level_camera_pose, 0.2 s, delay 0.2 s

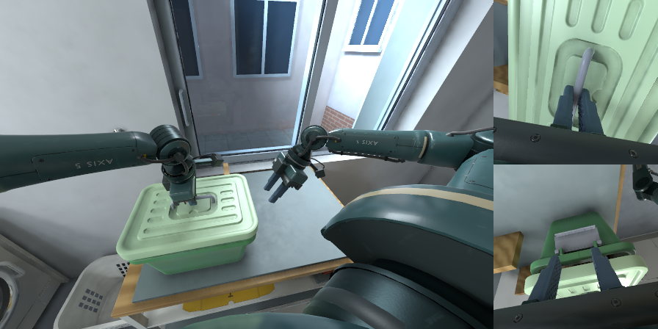R 75 372 367, -49 87 -10, 19 -1 -98, 42. L -154 353 325, -4 97 24, 18 25 -95, 9. Base. Camera 608, 0 58 81, 100 0 0
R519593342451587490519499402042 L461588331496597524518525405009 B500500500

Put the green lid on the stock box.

R518593342 L462590331496597524518525405000
